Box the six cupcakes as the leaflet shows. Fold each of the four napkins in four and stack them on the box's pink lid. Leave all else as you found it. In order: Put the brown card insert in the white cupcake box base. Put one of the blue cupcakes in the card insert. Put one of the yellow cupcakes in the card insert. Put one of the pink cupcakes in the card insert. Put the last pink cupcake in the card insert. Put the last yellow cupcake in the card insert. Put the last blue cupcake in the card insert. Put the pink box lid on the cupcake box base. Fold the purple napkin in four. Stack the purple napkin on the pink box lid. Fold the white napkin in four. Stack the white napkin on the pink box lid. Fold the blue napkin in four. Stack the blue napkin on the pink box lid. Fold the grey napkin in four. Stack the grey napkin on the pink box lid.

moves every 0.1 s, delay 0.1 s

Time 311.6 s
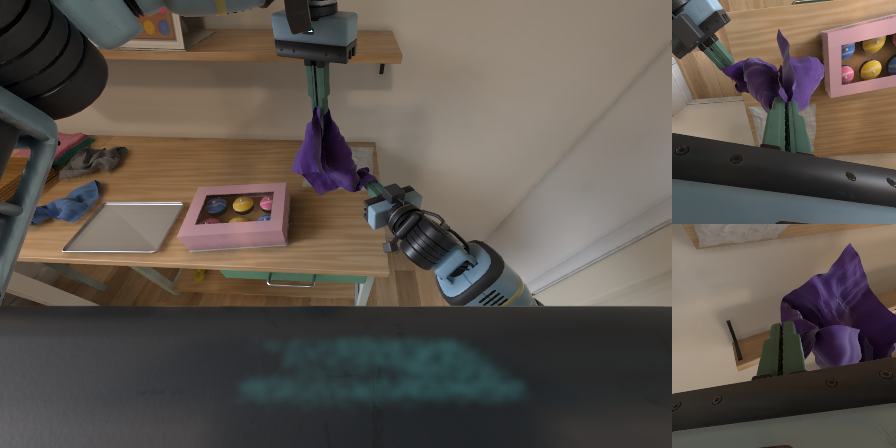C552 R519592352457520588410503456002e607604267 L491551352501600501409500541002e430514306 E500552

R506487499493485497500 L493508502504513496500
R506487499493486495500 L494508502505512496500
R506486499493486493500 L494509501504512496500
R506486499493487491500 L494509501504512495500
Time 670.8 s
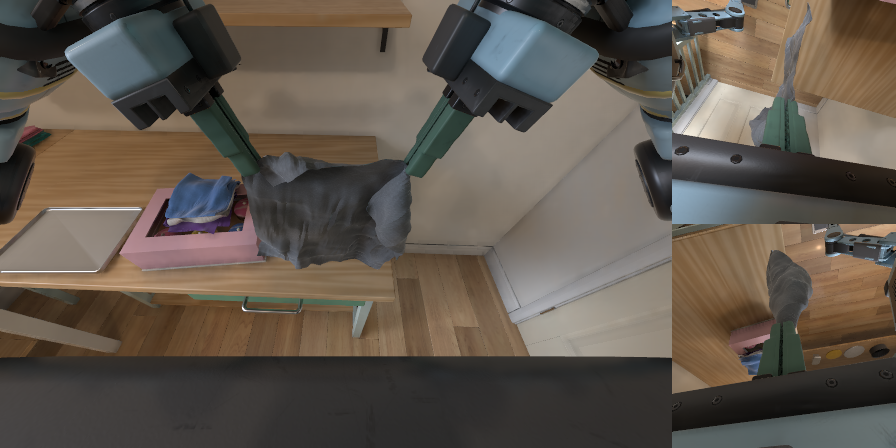C552 R521542298471596498501498400001e596538296 L476541298529596498499502600002e401539296 E500552

R500517499501500500500e497521507 L500518499e503521507
R500519499e496524507 L500519499e504524507
R500517499e497521506 L500517499501501500500e503521506
R500516499e497519505 L500516499e503519505
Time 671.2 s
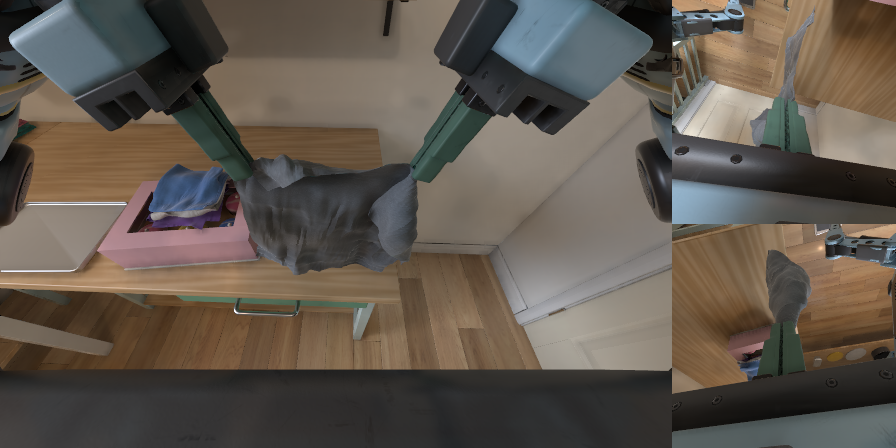C552 R520539293471596499501499400001e595538294 L476539294529596499499501600002e403539294 E500552

R500513499501500500500e497517505 L500513499e504517505
R500507499e497511504 L500507499e503510503
L500502499e502505502
L500499500501499500500
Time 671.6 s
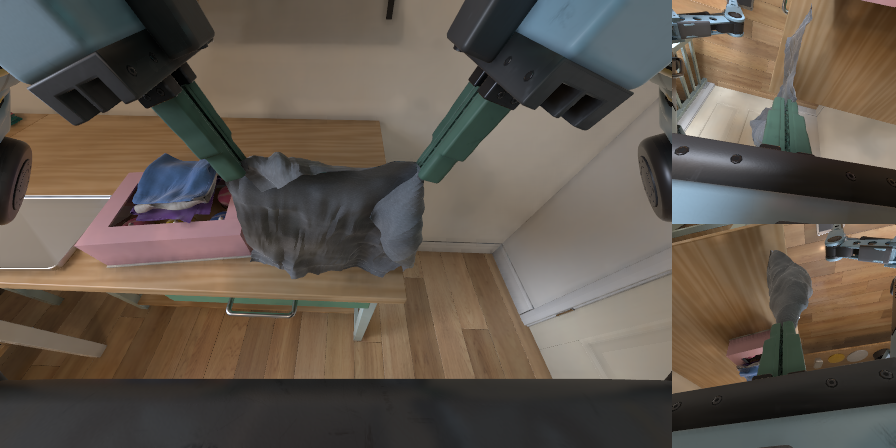C552 R521536290471596500501500400001e593535293 L476536291529596500500501600002e404536293 E500552

R500501500
L500501500500500500500
hold
hold
hold
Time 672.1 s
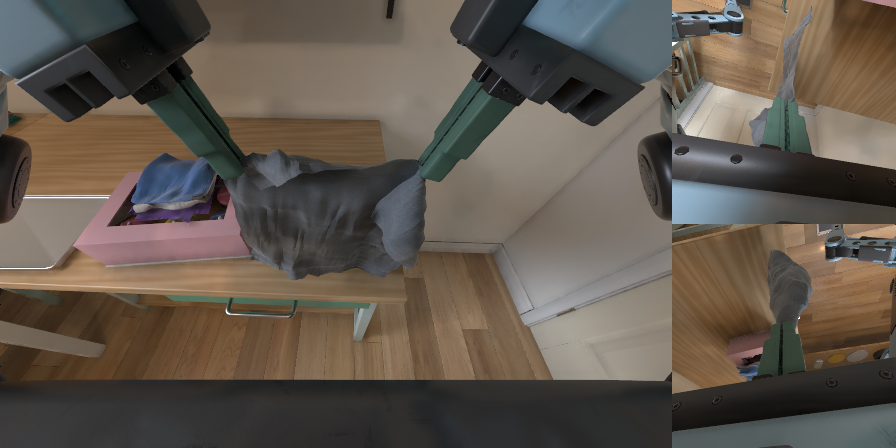C552 R520536290471596500501500400001e593535293 L476536291529596500499500600002e404536293 E500552

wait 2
R500502501 L500503501
R500504502500500499500e505496498 L500505502500500501500e495496497
R500508505500500497500e509492496 L500508504500500503500e494495497
R500511507500500497500e509491495 L500511506500500503500e497497498
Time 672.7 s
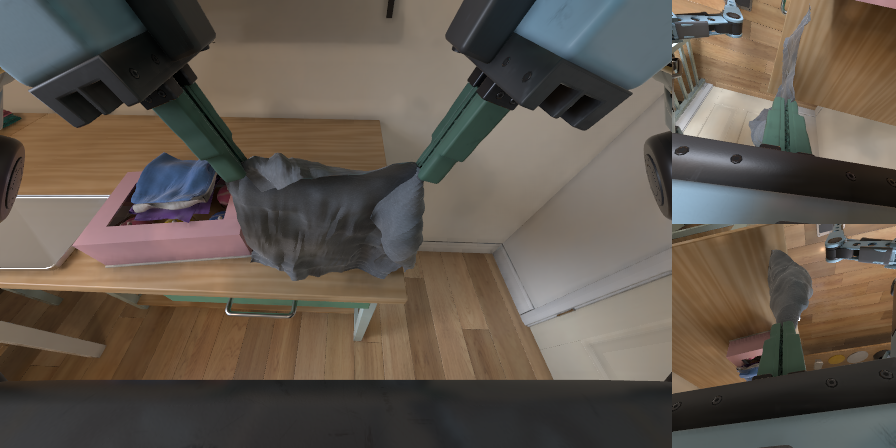C552 R520538292473596500501500400001e595533292 L476538292527596500499500600002e403535293 E500552

R500514508500500496500e508493495 L501514508500500504500e495497498
R500516510500501496500e507492496 L500515509500501504500e494493496
R500516511500500497500e507493496 L500515509500500503500e492492495
R500514512500500498500e507493496 L500515510500500502500e492493495
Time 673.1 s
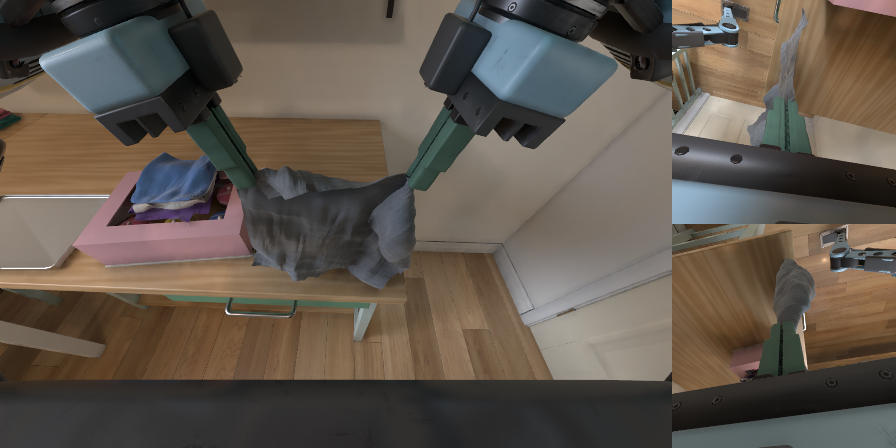C552 R520544296478598499501500400001e598530290 L476544295522598500500500600002e400532291 E500552

R500513514500500499500e507494496 L500514512e494494496
R500513514e506494496 L501512513500499501500e493493497
R500513514501499500500e505495496 L500512513e493492496
R500512515e502500499 L500512513e493494495
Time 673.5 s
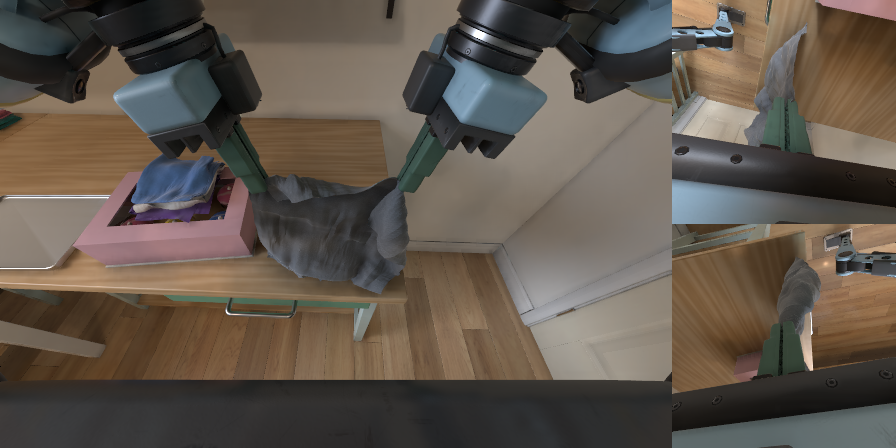C552 R521550302479598500501500400001e601528288 L476550301520598500499501600002e397529289 E500552

R500512515500499500500e499505501 L500512513500499499500e497500499
R500512515 L500512514
R499512515 L500513514500499500500
R499512514500499500500 L500512513
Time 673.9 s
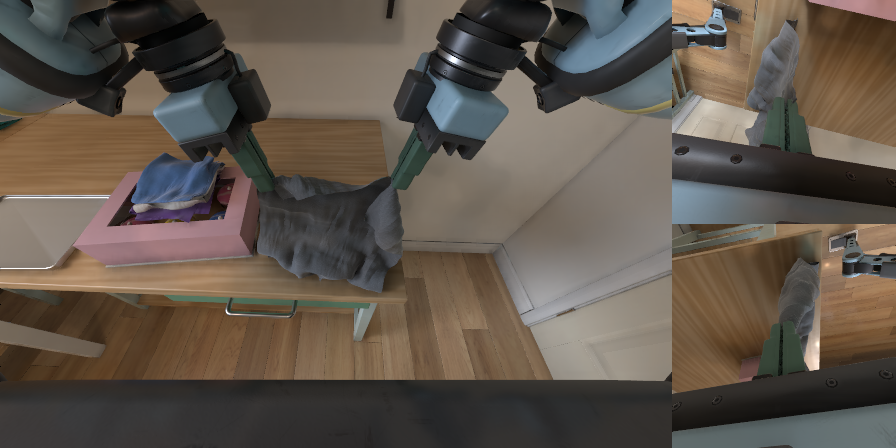C552 R520555308479598499502500400001e601531289 L476555306521598500497501600002e396531289 E500552

R500512514 L500512513501499500500
R500512515 L500512514
R500512515501500500500 L500512514500499500500
R500512515501499500500 L500513513
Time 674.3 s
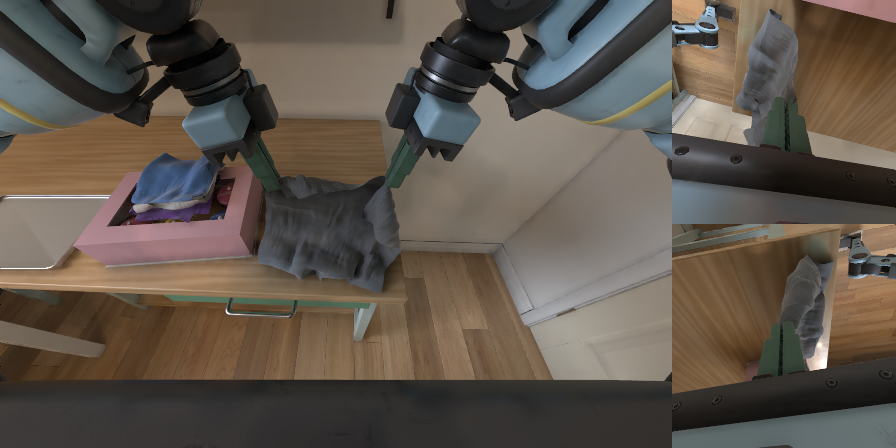C552 R520561315479598499504500400001e600534290 L477560312521598500496500600002e397534290 E500552

R500511515500499500500 L500512514
R500511515 L500511514500499500500
R500511516 L500511514
R499511516500499500500 L500511514
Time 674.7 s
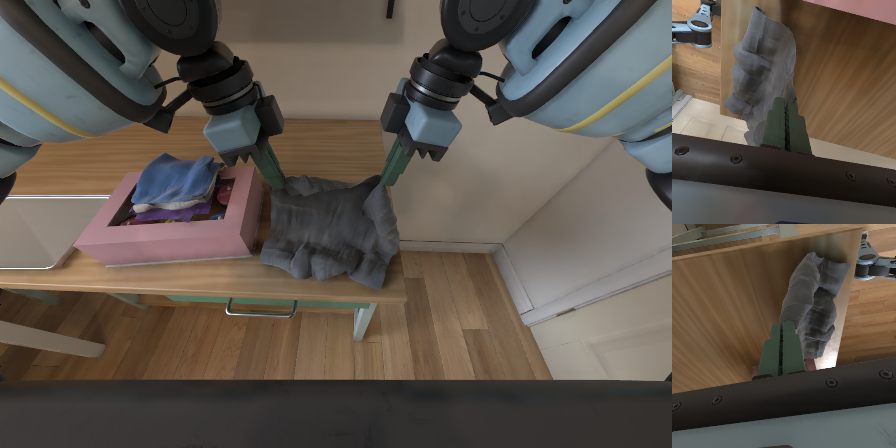C552 R520566321479598499505500400001e598537291 L477565319521598500495501600002e398537291 E500552

R499511516 L500511514501499500500
R500510516501499500500 L499511514
R500510515 L499511514500499500500
R500511515 L500511515
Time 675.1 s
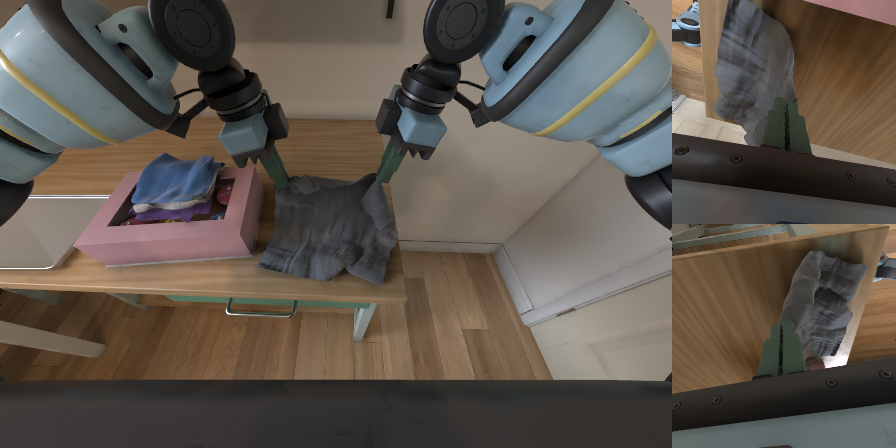C552 R520570328479598499507500400001e596539293 L476570325521598501494500600002e399540291 E500552

R500511516500499500500e495501502 L500511515500499500500e504501502
R500510516 L500511515
R499509516 L500510514500499500500
R500511516 L500511514
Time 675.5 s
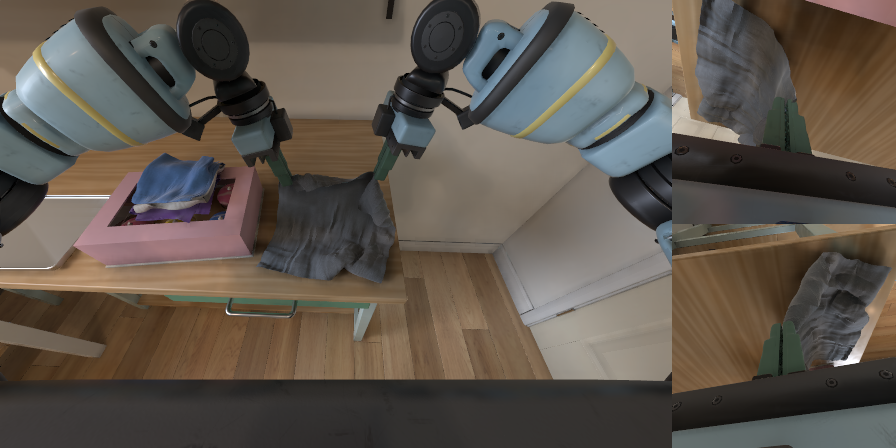C552 R520575335479598498508500400001e593540294 L476575331521598501493501600002e401541292 E500552

R500511516500499500500 L500510515500499500500
R500510516 L500510515
R499510516 L500511514501499500500
R499510516501499500500 L500511514
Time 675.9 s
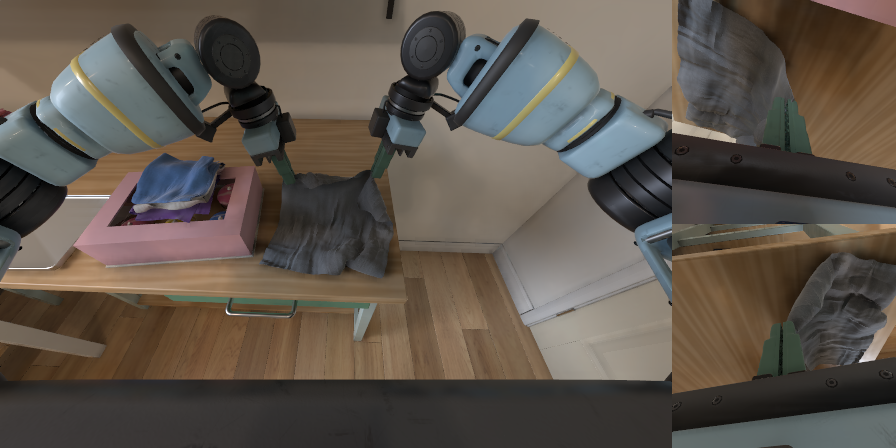C552 R520580342479598498509500400001e589542295 L476580338521598501492500600002e404543294 E500552

R500510516 L500510515500499500500
R500510516500499500500 L500510515500499500500
R500510516 L500510514500499500500
R500510516 L500510515500499500500
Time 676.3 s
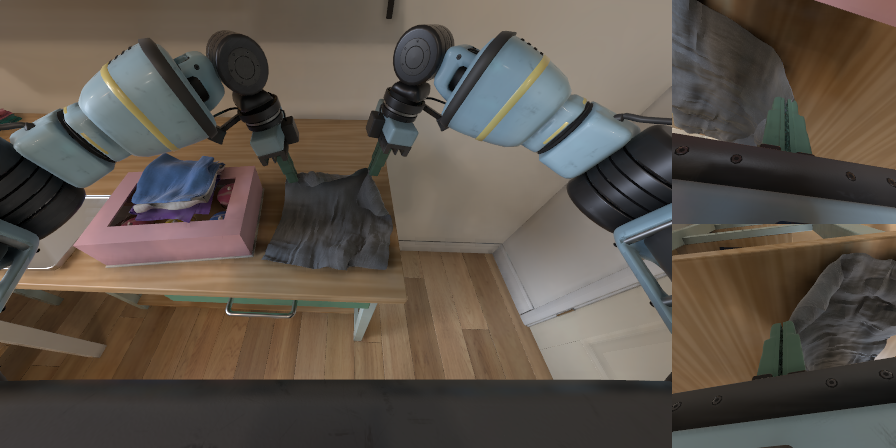C552 R520584349479598498510500401001e584544297 L476584344521598502490500600002e407545295 E500552

R500510516500499500500 L500510515500499500500
R499509517 L500510515
R500508517501499500500 L500510515500499500500
R500509517 L500510515500498500500
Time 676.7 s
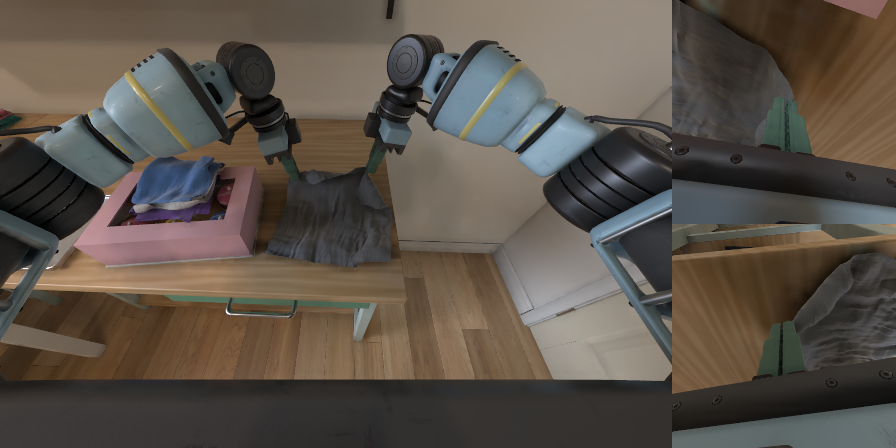C552 R520588357479598497512500401001e578545298 L476588351521598502489501599002e412547296 E500552

R500509517 L500509515
R499509517500499500500 L500509515
R499508517 L500509516500499500500
R499508517500499500500 L500509515
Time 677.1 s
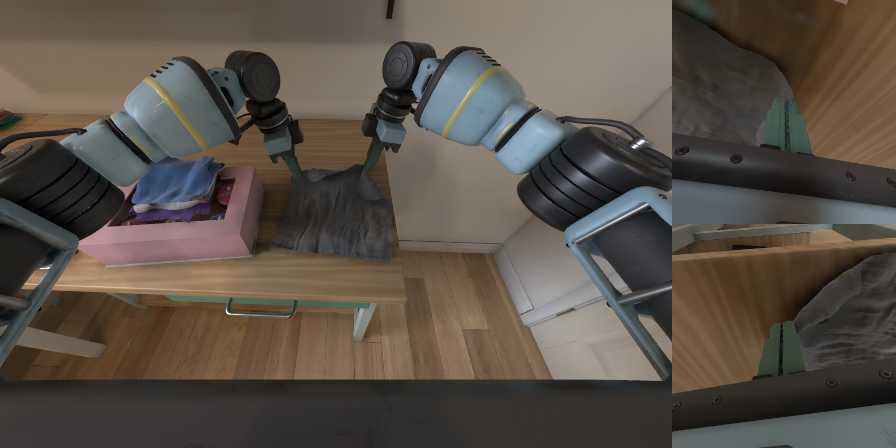C552 R520592364479598497513500401001e570545299 L476592358521598502487501599002e417548298 E500552

R500507515 L500508513501499500500
R500507512 L500507511501499500500
R500505509 L500505508500499500500
R500503506 L500503505
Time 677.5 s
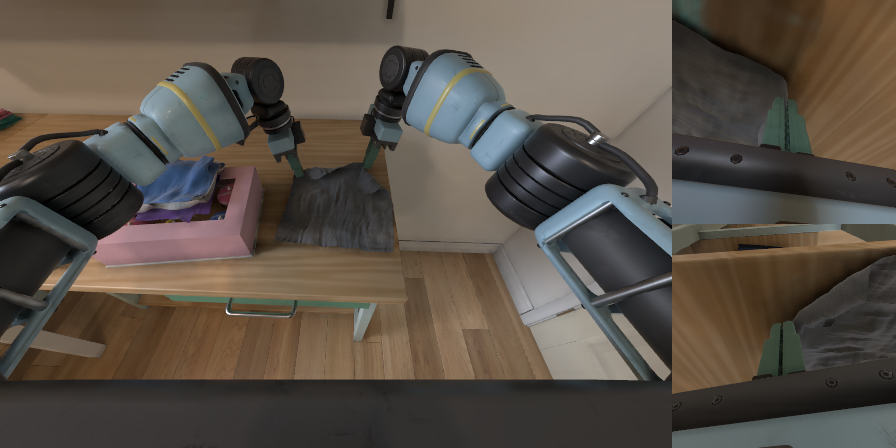C552 R520595370479598497514500401001e559544300 L476595363521598502486500599002e422549298 E500552

R500501503501499499500 L500501503
hold
R500500499500500500500
hold
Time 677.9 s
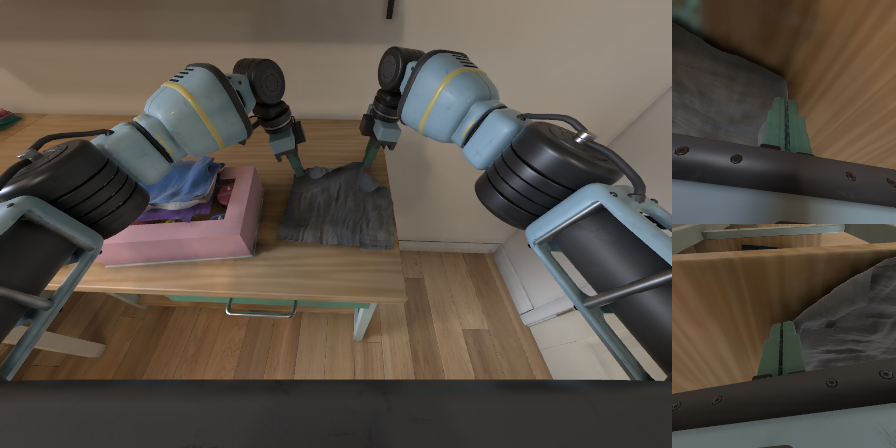C552 R520595370480598497514500401001e558544300 L476595364521598503486500599002e423549299 E500552

hold
hold
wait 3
R500499501500500500535 L500499500500500500534
R500497502 L500497501
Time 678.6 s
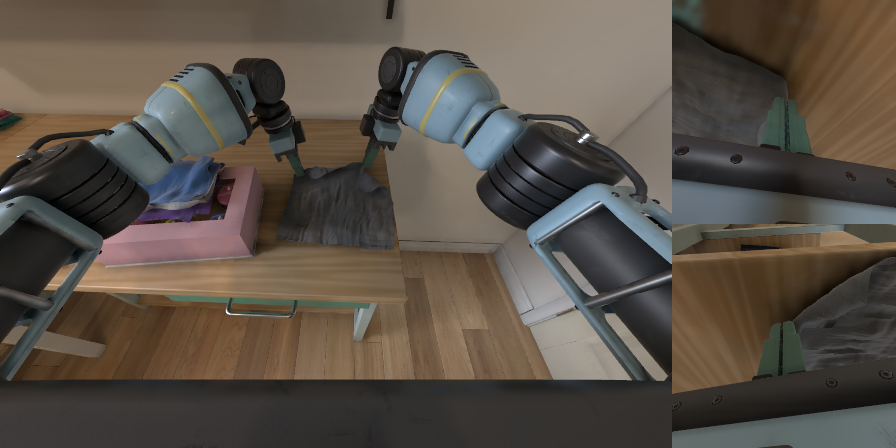C552 R520595370480598497514500401002e558544299 L476595364521598503486500599002e423549299 E500552

R499495502 L500495502
R499494501 L500494501
R500493501 L500493501
R500493501 L500493501
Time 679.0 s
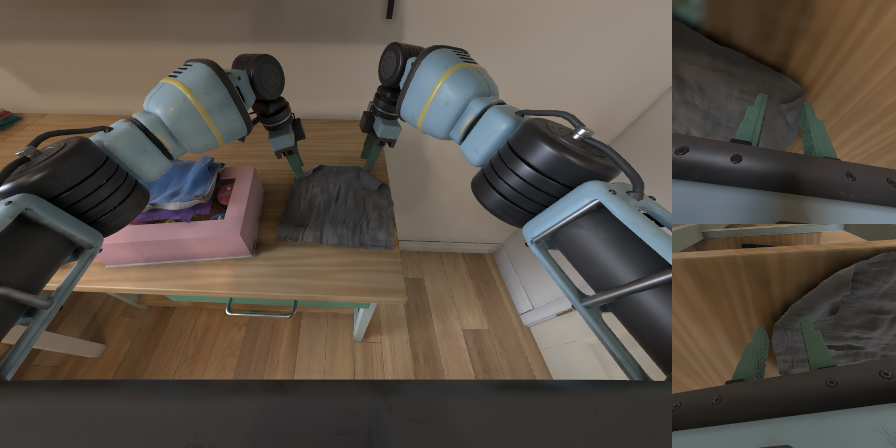C552 R520593371479598497514500401036e555542299 L476593364521598503486500599036e423547299 E500552

R500493501 L500493501
R500493501 L500493501
R500493501 L500493501
R500493501 L500494500
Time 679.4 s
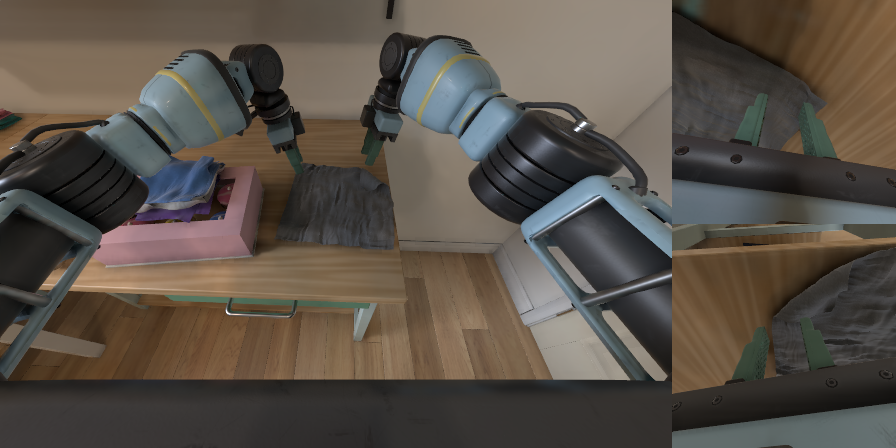C552 R520590371480598497514500401036e553540299 L476590365521598503486500599036e424546299 E500552

R500493501 L500493500
R500494501 L500493501
R500495501 L500494501
R500496500 L501496501
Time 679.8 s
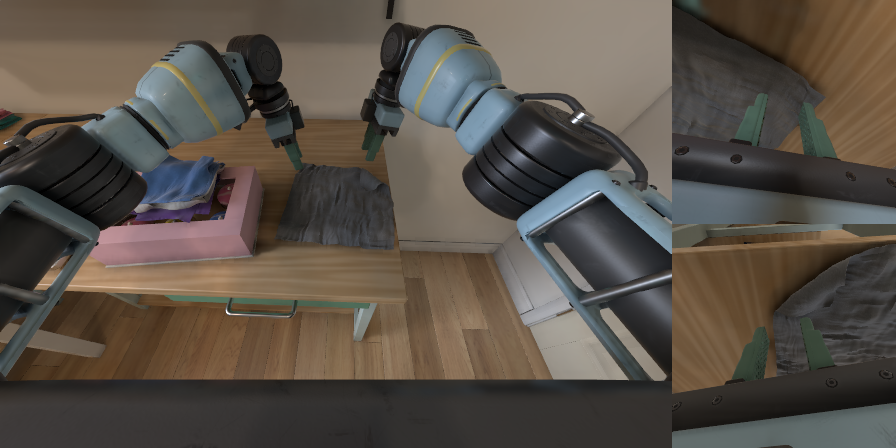C552 R520587372479598497514500401036e549538299 L476587365521598503486500599036e425544299 E500552

Re492497498
Re492498499 L500500500
Re492498499
Re493498499
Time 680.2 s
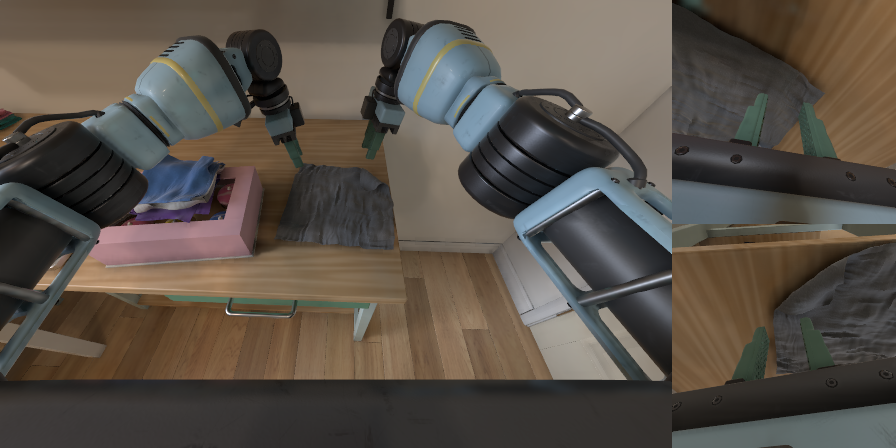C552 R520586372480598497514500401036e549537298 L476586365521598503486500599036e425544299 E500552

Re493498499
R500500500e493498499
hold
R500499498500499500500 L500499498500501500500
R501498495 L499498496500503501500
R502496490500498499500 L499496492500505502500
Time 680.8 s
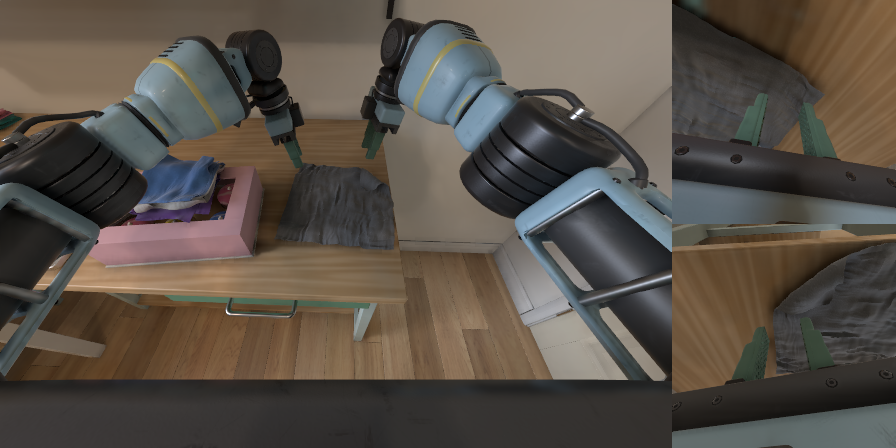C552 R520586371480598497515500401036e555539299 L476586365521598502487500599036e424544299 E500552

R502495485500496498500 L498494488500507502500
R502494480501495498500 L497493485500509502500
R503493478501494498500 L496492483500510502500
R504492477500494497500 L497492483500511503500
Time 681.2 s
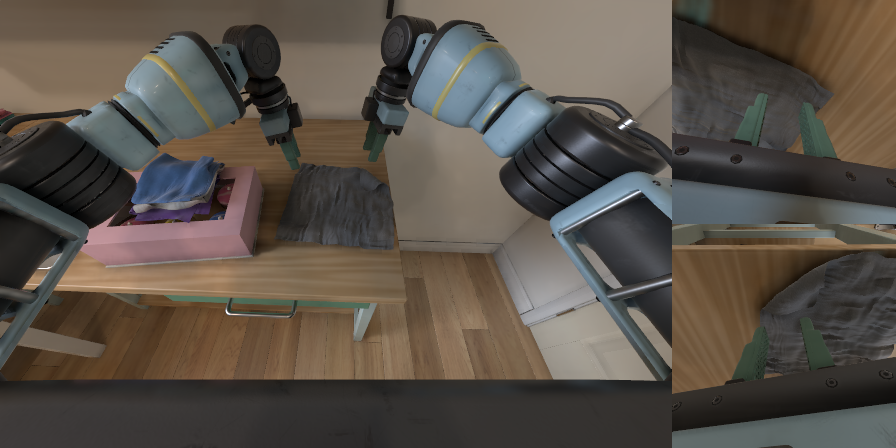C552 R521584364483598497521501402036e570541299 L475584359517598500499500600036e420543298 E500552

R503493477500494497500 L497492483500511503500
R502494477500494498500 L497493482500511503500
R503495477500495498500 L497495482500511503500
R503497477500495497500e518498496 L497497482500511503500
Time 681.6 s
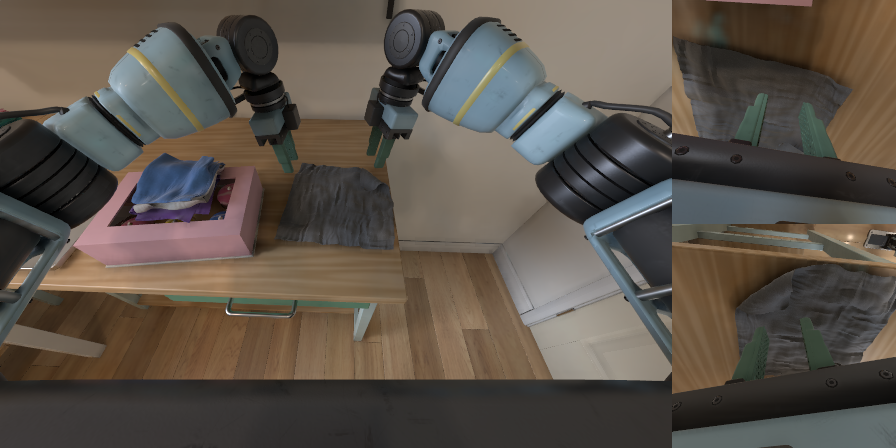C552 R522581354487599496529500404036e579542298 L474581351513599498516500599036e415543297 E500552

R503498477501494497500 L496498482501510502500
R502500477501494498500 L497499482501510502500e489498497
R502502477500494498500 L497501482500510502500e489498496
R503503477500494498500 L497503483500510502500
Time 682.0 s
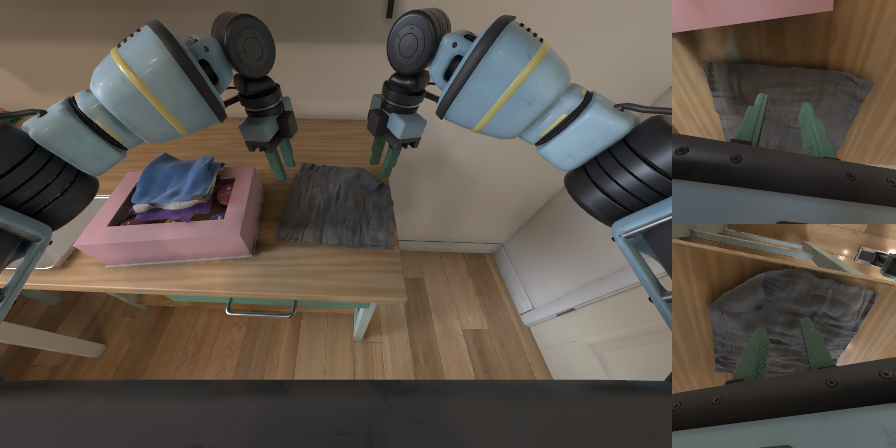C552 R523580344491600497537501407036e586542296 L473580343509600498531500595036e410542296 E500552

R503505477501494498500 L496506483501510502500
R503506478501494499500 L497506483501509502500
R503507478500494499500 L498507482501509501500
R503507478500494498500 L498507483501509501500
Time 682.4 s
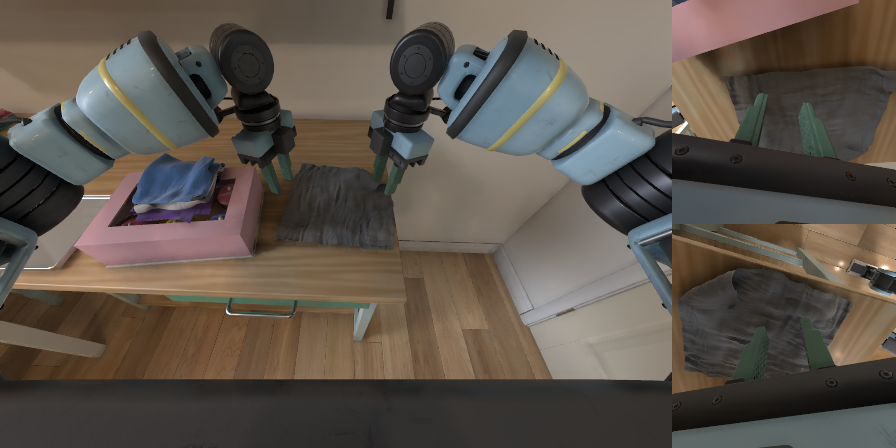C552 R525583334494600498546501411036e592545294 L471583336506600498544500590036e406544294 E500552

R502507478501494498500 L497507483501509502500
R502507478501494498500 L497507483501510502500
R503508478500494498500 L497507483500510502500
R503508478500495498500 L497507483500509502500
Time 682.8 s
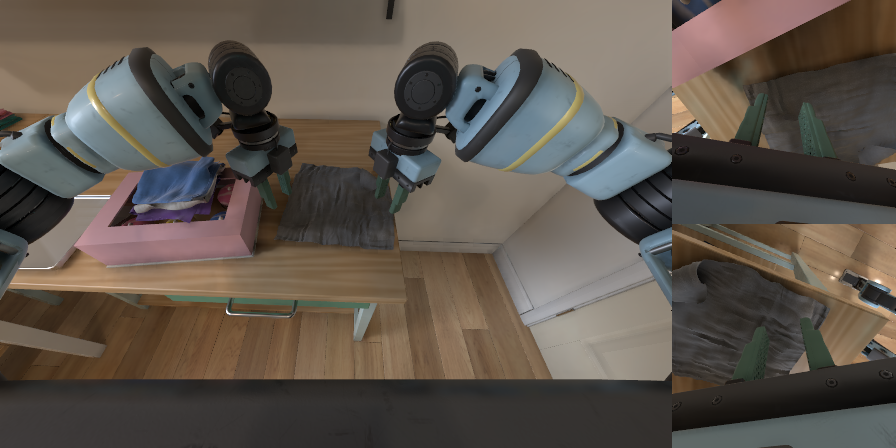C552 R526586324497600499554500416036e596547292 L470586328503600499557499582036e402546293 E500552

R502508479501495499500 L498507484501509501500
R502507481501495499500 L498506485501508501500
R502506483500495499500 L498505487501507501500
R502504488500497499500 L498504491500505501500
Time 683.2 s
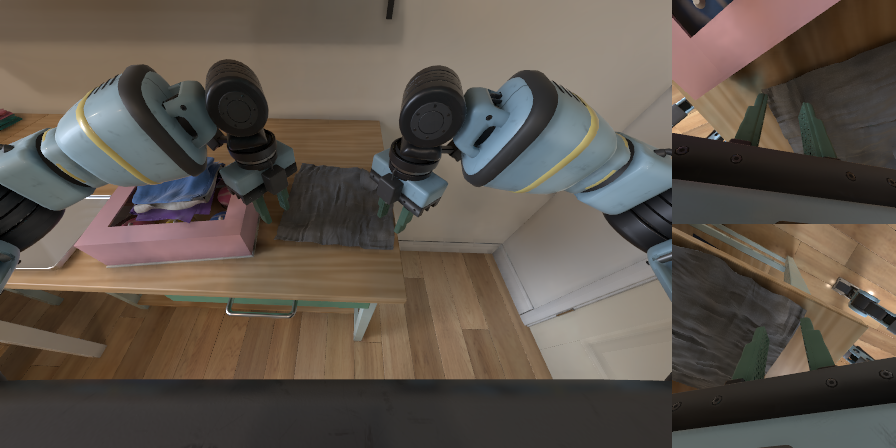C552 R527589315499600500560500420036e599549291 L469589321501600500567500574036e399548291 E500552

R501502493500498499500 L499503495500503501500
R500501497
hold
L500500500
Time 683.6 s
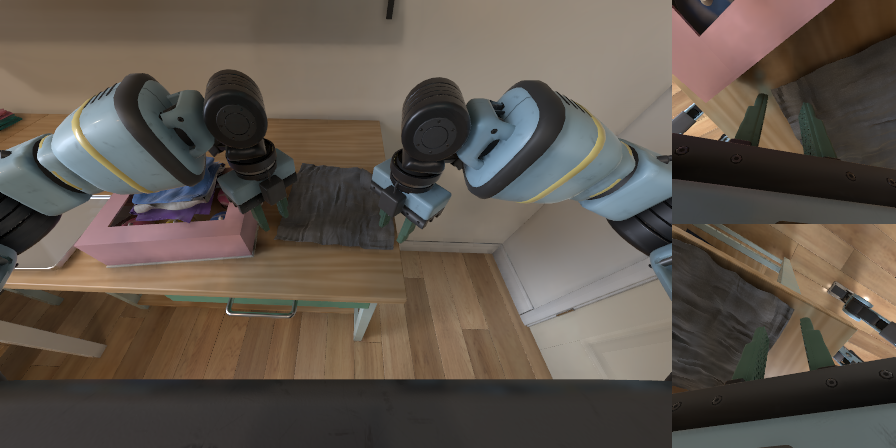C552 R527590312500600500562500422036e599549290 L468590319500600500570500571036e398548291 E500552

hold
hold
R500502500e501497500 L500502500
R501504500 L499505499e497498499
R501506500 L499507498500501500500e498500499
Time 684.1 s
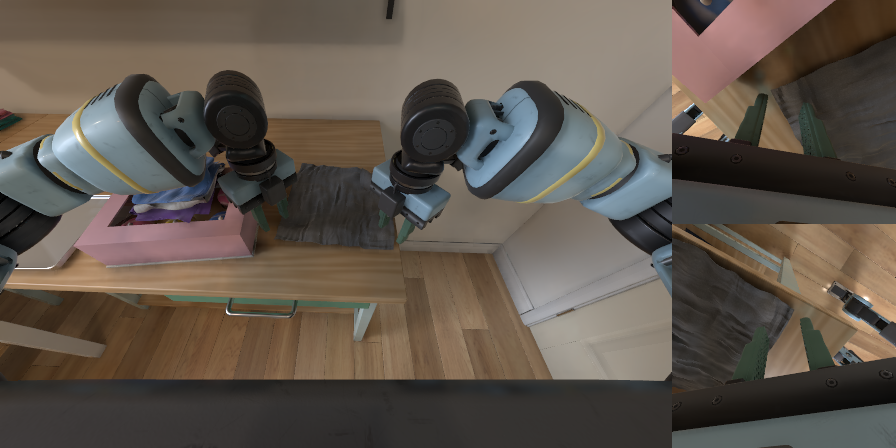C552 R527590312500600500562500422036e600548290 L468591318500600500570500571036e398548291 E500552

R501509500 L499508498e499503499
R501510500 L500509498
R501510499 L500510498500501500500
R501509499 L500510498
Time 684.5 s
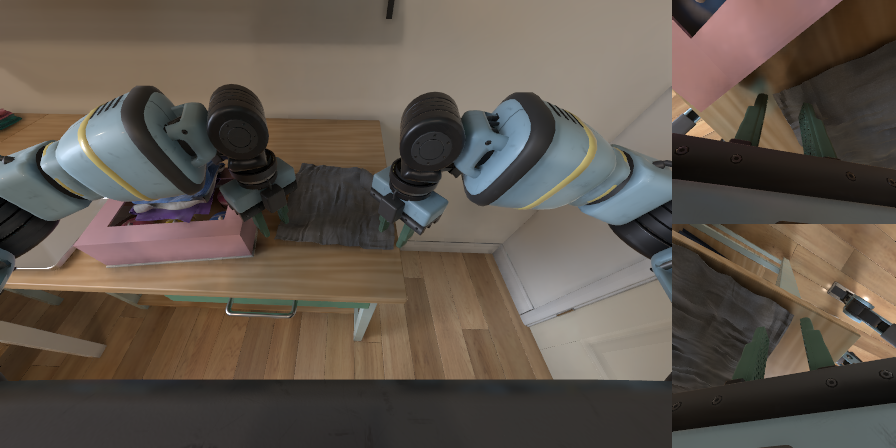C552 R527595312500600500562500422036e600551290 L468595318500600500571500570036e397550290 E500552

R501509500500499500500 L499510497500501500500
R501509500 L499509497
R501509500 L499509498500501499500
R501507500 L499508499
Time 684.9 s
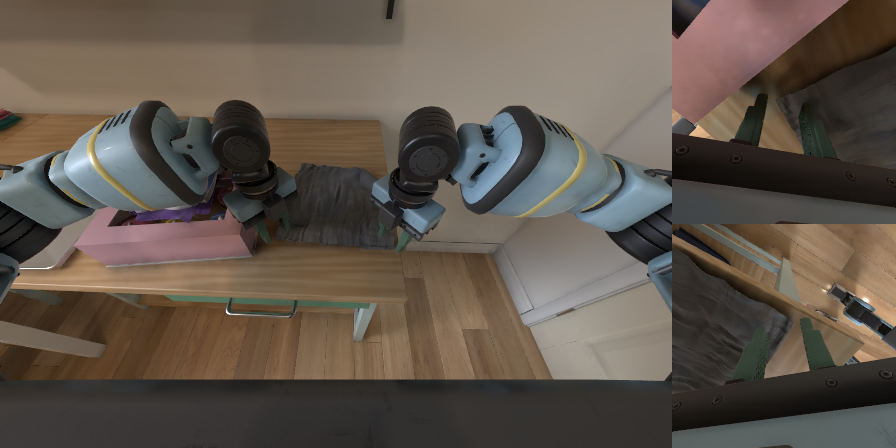C552 R528599312500600500563500422036e601553289 L468599316500600500572500569036e396552289 E500552

R500505499 L499505499
R500503499 L500502499
hold
hold
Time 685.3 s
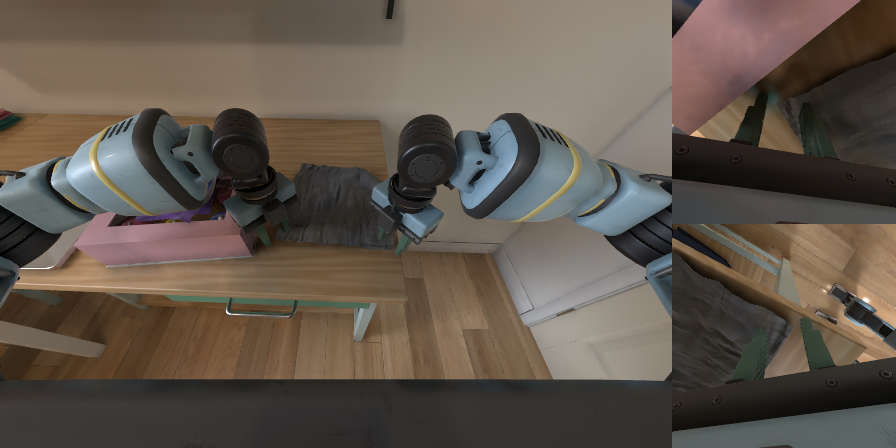C552 R528600312500600500563500422036e601554289 L468600316501600500572500569036e396553289 E500552

hold
R500501501 L500501500
R500502501 L500503500
R500502500 L500503500
R500502500 L500502500
R500503500 L500502500
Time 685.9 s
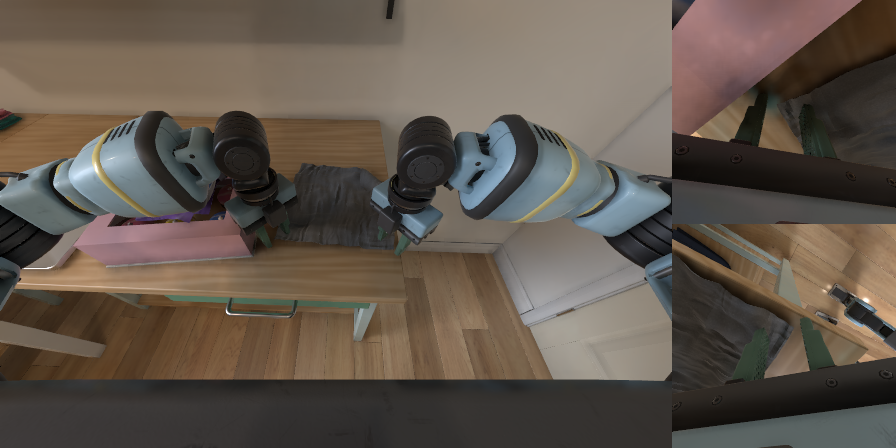C552 R528601312500600500563500422036e601554289 L468601316501600500572500569036e396553289 E500552

R500503500 L500503500
R500502500 L500503501
R500502500 L500503501
R500503500 L500502500
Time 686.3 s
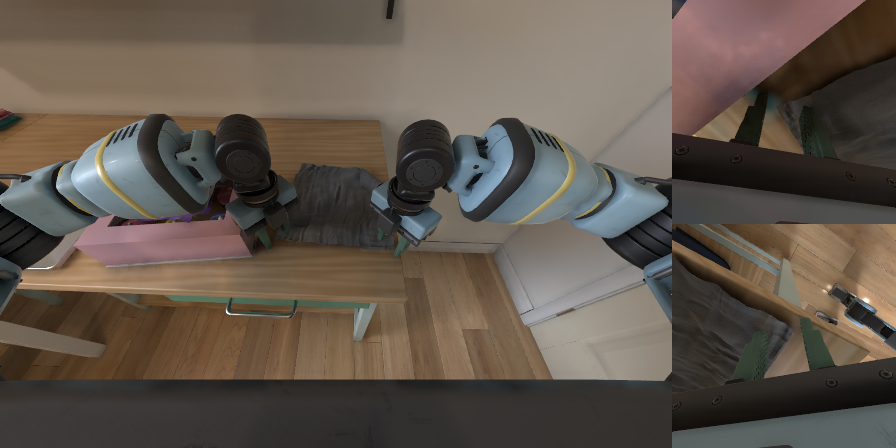C552 R528602312500600500563500422036e601555289 L468602316501600500572500569036e396554289 E500552

R500503500 L500503500
R500502500
R500503500
hold
hold
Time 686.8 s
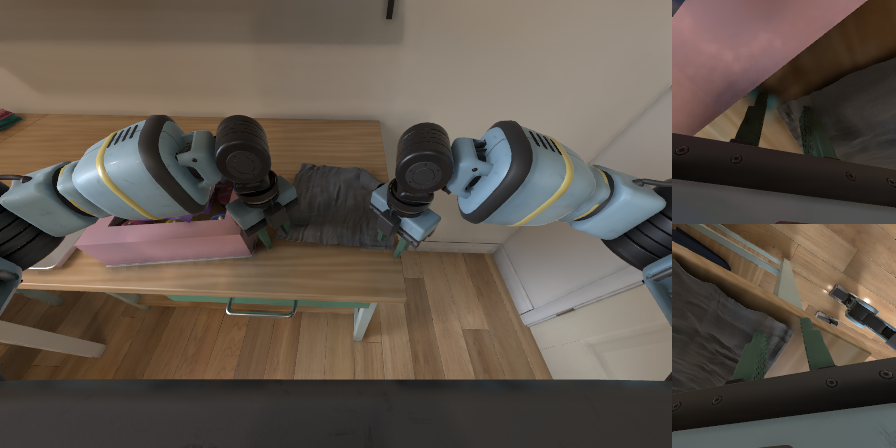C552 R528603312500600500563500422036e601555289 L468602317501600500572499569036e396554289 E500552

R500503500500500500495 L500503500499500501496
hold
R501502500 L500502499
hold
R501503500499500499496 L500503500499501500495
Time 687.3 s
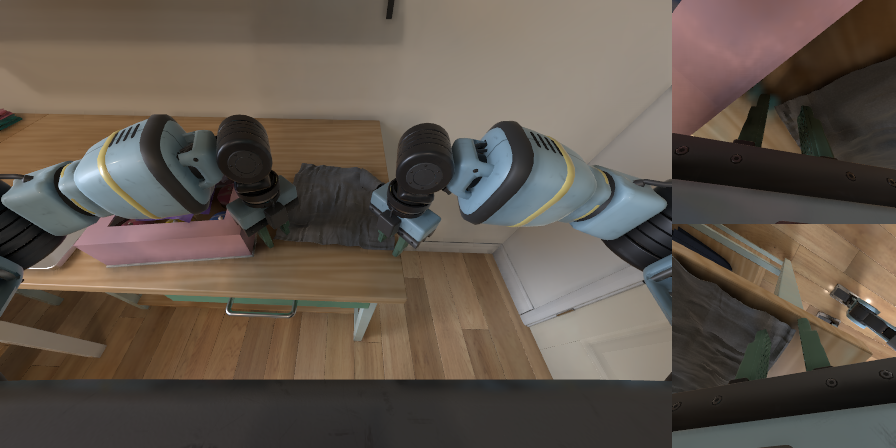C552 R528603312500600501563501422031e602555289 L468602316500600500572500569032e396554289 E500552

hold
R500503500499500500497 L499502499
hold
R501502499 L500503500
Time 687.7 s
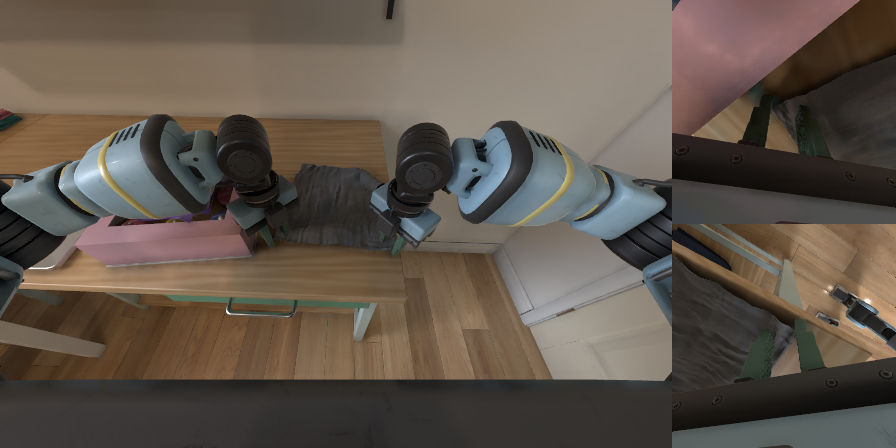C552 R528603312500600500563501423025e601555289 L468602316500600500573500568027e396554289 E500552

L500503500
R500503500500500499497 L500503499500500500493
R500503500
L499502500
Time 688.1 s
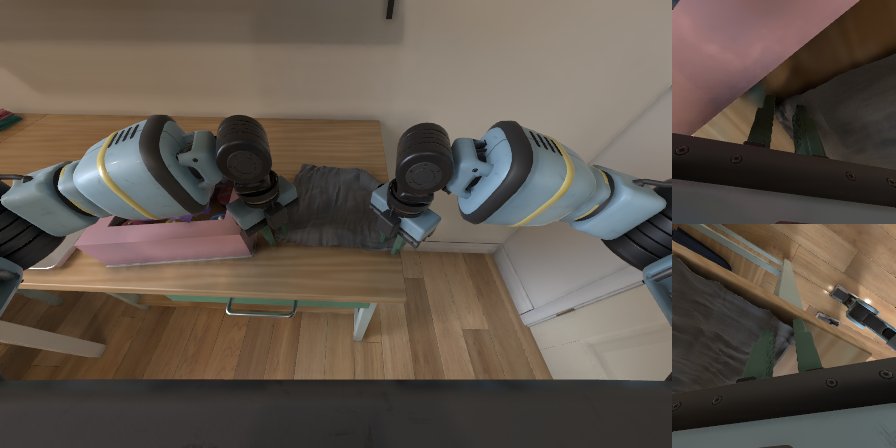C552 R528603312500600501563500423022e601555289 L468602316501600501573499568020e396554289 E500552

hold
R500502500499500500494 L499503500499500500497
hold
hold
R501503500
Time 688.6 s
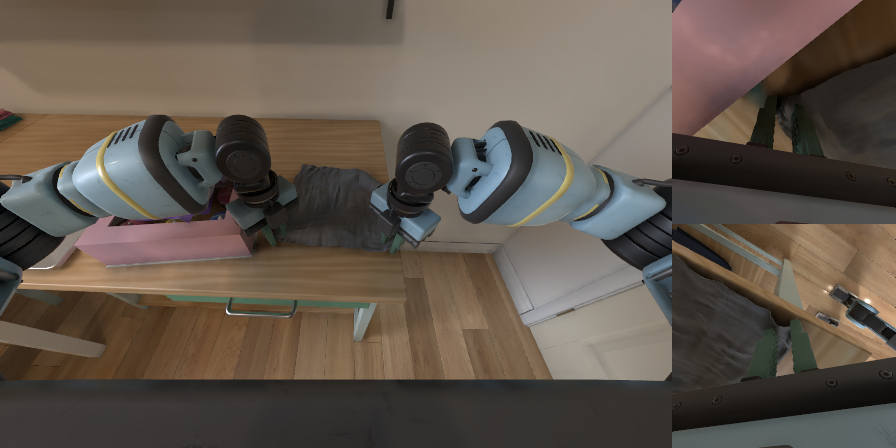C552 R528603312500600500563500423016e601555289 L468602317501600500573499568017e396554289 E500552

R501503500500500500496 L499502499499500501494
hold
L500503500
hold
R500502499499500499497 L500503500500500500497
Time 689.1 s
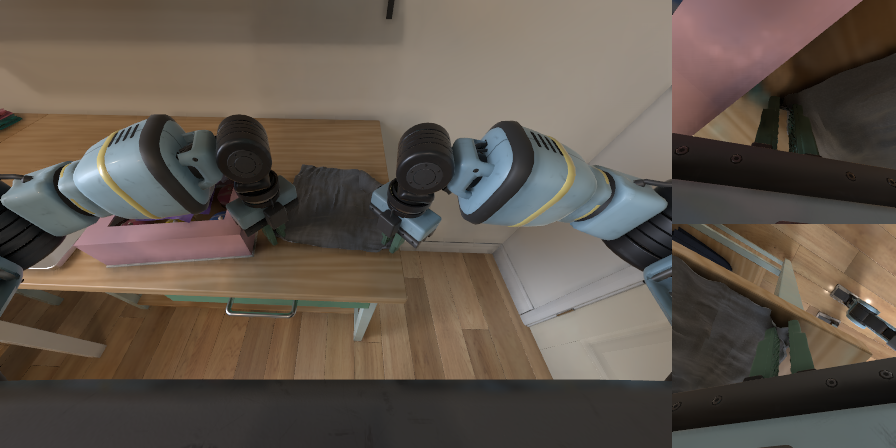C552 R528603312500600501563501423012e602555289 L468602316500600500573500568011e396554289 E500552

R500503499499500499505
R501503500
L499502499
R501503500499500500497 L499502499499500500497
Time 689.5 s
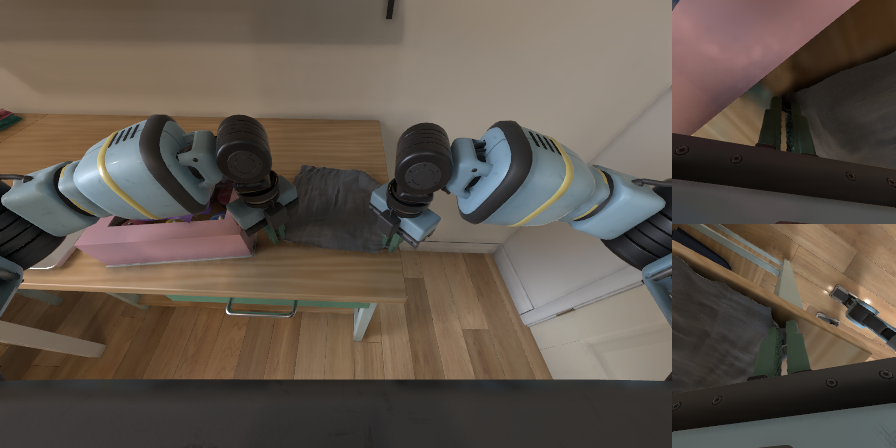C552 R528603312500600500563500423008e601555289 L468602317501600500573499568007e396554289 E500552

L499503500
R501502500500500500505 L499503500500500501505
R501503500
R501503500500500500495 L500503500499500500495
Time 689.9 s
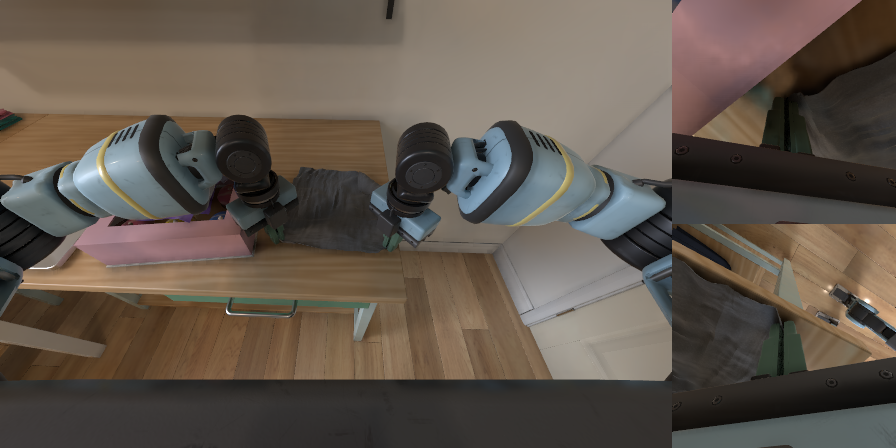C552 R528603312500600500563501423005e601555289 L468602316500600500573500568004e396554289 E500552

hold
hold
L499502500
hold
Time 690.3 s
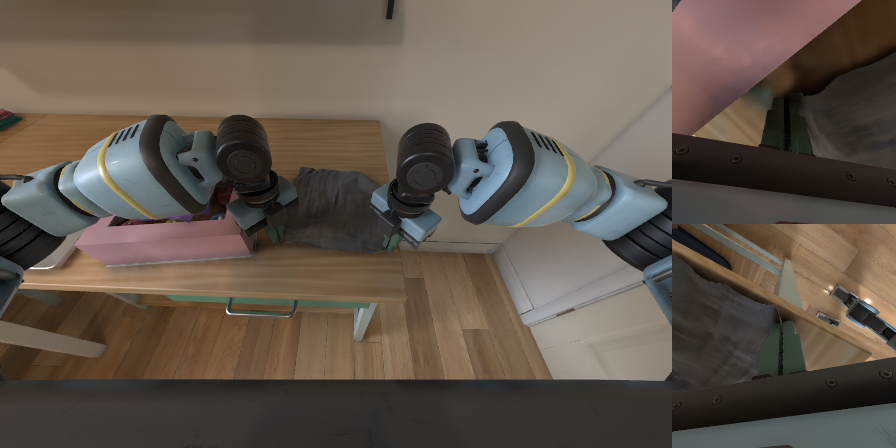C552 R528603312499600501564501423002e602555289 L468602316501600500573500568001e396554289 E500552

L499503500
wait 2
R500501500499501499500 L499502500500499501500
R500499501 L500500501500498501500
R500496501499502499500 L500496501500497501500
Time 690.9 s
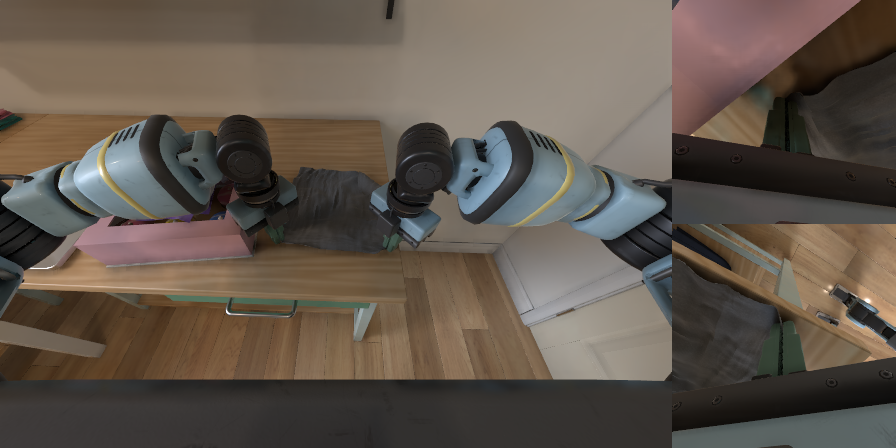C552 R528602312500600500563500422002e601555289 L468602316500600500572500569001e397554289 E500552

R499492501499503500500 L501492501500496500500
R498488501499505501500 L502489501499494499500
R499487502499507502500 L501488501498492498500
R499487503498508503500 L501487501497491497500
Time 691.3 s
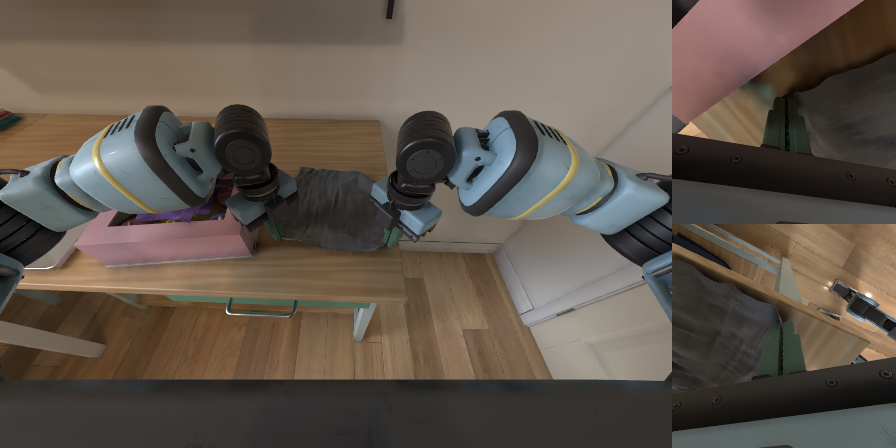C552 R527598312499600499557499418002e601553289 L469598317501600499565500576001e397553289 E500552

R499487504497509504500 L501487502497490496500
R500487503497509505500 L501487502497490496500
R500487503498509505500 L501487502497491496500
R500489503498508504500 L501488502498492496500
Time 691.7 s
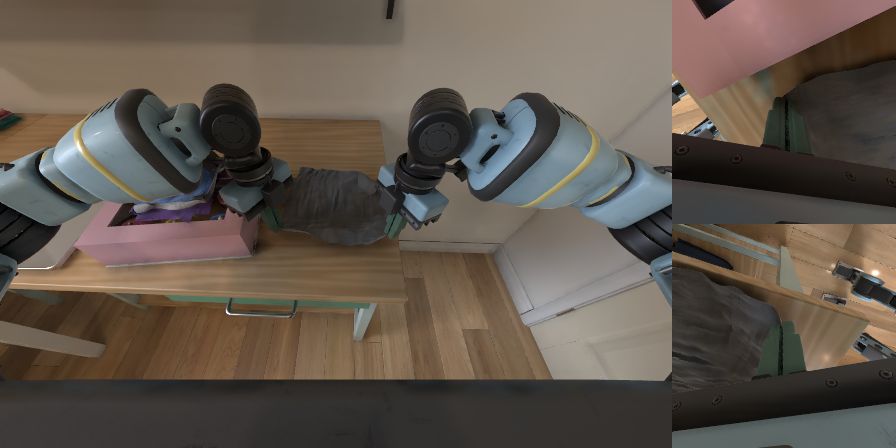C552 R527592314492600495545500411002e602552289 L469592318508600495554500584001e396551289 E500552

R500490503498507503500 L500491501498492497500
R499493501499505502500 L500494501498494498500
R499496501499503501500 L501496501499497499500
hold
